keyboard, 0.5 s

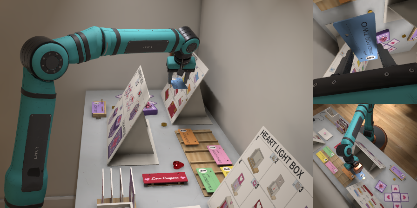R 106 494 1571, -7 87 49, -99 0 -14, 57. Base. Camera 727, 1 36 93, 100 -3 0

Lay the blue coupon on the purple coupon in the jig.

> a92 r51 w51 x12
